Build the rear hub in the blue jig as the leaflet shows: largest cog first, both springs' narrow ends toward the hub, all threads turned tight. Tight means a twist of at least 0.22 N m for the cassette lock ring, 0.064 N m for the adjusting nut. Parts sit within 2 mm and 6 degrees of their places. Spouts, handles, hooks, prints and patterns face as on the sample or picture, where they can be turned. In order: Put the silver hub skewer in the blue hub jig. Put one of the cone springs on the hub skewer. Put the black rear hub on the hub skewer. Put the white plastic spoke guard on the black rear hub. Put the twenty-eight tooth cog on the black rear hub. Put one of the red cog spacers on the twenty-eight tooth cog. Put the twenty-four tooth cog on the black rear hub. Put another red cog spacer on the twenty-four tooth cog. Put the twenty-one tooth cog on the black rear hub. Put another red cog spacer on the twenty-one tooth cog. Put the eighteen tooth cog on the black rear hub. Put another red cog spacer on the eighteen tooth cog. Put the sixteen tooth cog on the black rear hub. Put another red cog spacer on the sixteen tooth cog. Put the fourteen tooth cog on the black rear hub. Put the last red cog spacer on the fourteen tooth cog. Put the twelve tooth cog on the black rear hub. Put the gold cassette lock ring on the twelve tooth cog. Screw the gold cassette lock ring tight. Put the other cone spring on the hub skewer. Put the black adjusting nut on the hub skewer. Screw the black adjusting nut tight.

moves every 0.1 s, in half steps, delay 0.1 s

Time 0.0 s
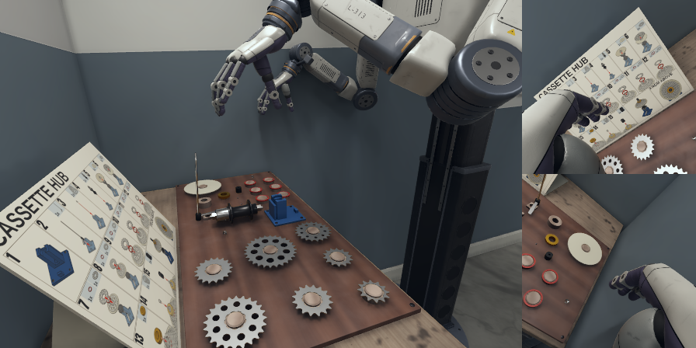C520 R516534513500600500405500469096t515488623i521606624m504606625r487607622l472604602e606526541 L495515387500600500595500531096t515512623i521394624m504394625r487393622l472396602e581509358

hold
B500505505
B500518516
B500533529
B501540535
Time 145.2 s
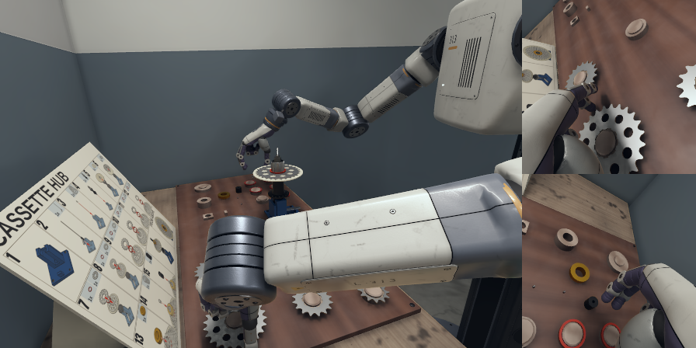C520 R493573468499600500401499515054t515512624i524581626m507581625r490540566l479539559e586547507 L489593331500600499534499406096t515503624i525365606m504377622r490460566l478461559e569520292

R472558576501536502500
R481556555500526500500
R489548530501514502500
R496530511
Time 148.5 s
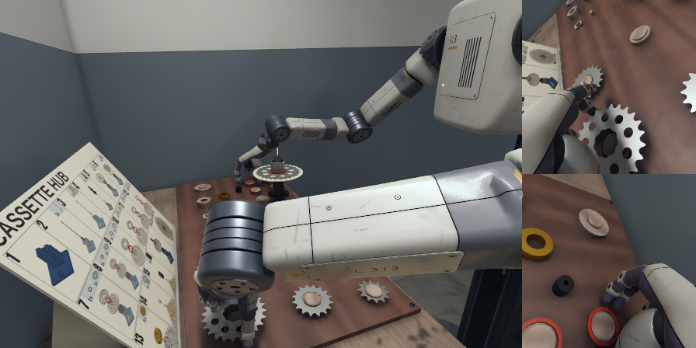C520 R487592482499600501407499537054t515512624i524581626m507581625r490540566l479539559e588551504 L489589331501600499534499406096t515494625i525365606m504386624r490460566l478461559e570518290

hold
hold
L506488516501498502500
L511472535501494502500
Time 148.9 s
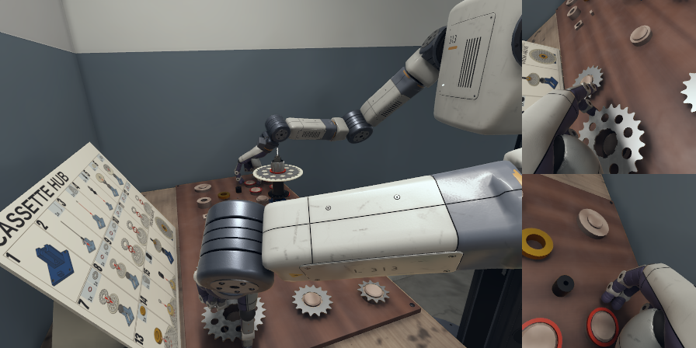C520 R487592482499600501407499537054t515512624i524581626m507581625r490540566l479539559e588551504 L489589331501600499534499406096t515494625i525365606m504386624r490460566l478461559e570518290

L516454560500488500500
L522440576502484499500
L523432587503482500500
L525430589503482500500
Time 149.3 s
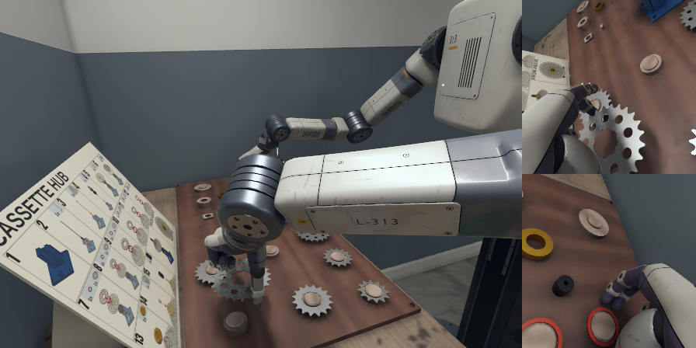C520 R487592482499600501407499537054t515512624i524581626m507581625r490540566l479539559e588551504 L492579344500600499542499409096t515494625i525365606m504386624r490460566l478461559e571515288

L523430590502482499500e490470498
L525432589502482499500
L524430592502480499500
L527432592503480500500
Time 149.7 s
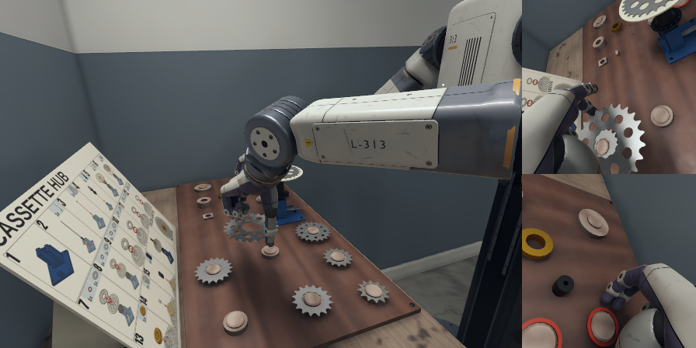C520 R487592482499600501407499538054t515512624i524581626m507581625r490540566l479539559e588551504 L497566361500600500553500415096t515494625i525365606m504386624r490460566l478461559e570509287

L526434593503480500500
L527438595502480499500
L525442599502480499500
L525446602500480500500
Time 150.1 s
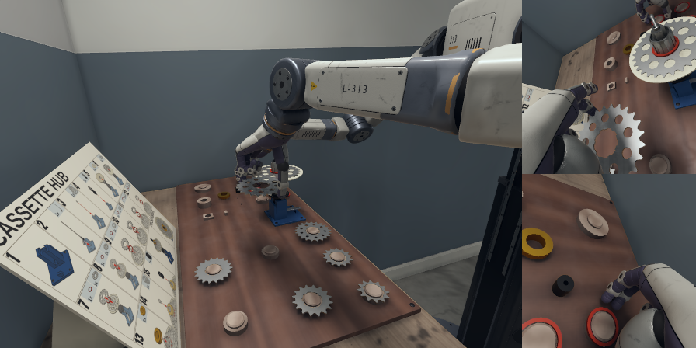C520 R487592482499600501407499538054t515512624i524581626m507581625r490540566l479539559e588551504 L503553380500600501564501423096t515494625i525365606m504386624r490460566l478461559e564508291

L526454603500480500500
L529460603503480500500e441494570
L530468608503480500500
L530480605501482502500
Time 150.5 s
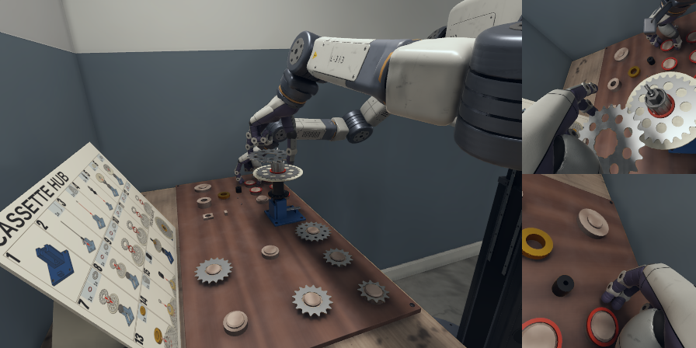C520 R487592482499600501407499538054t515512624i524581626m507581625r490540566l479539559e588551504 L508544401500600502574502433096t515494625i525365606m504386624r490460566l478461559e553507303

L528504596503484503500
L523528577507486505500
L513546544508492506500
L507548515506498508500
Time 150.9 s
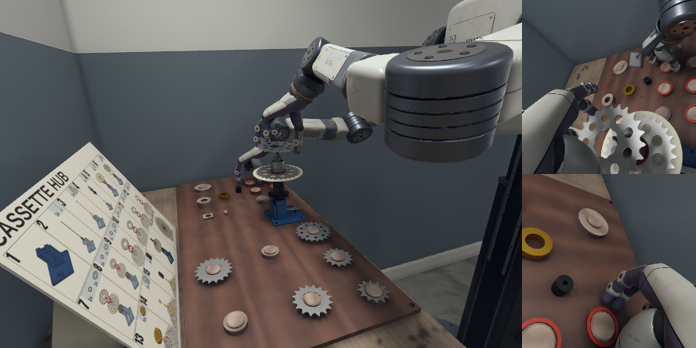C520 R487592482499600501407499538054t515512624i524581626m507581625r490540566l479539559e588551504 L513546419497600504581505442096t515494625i525365606m504386624r490460566l478461559e544510319

L502532499
hold
L500502500501500502500
L500500500
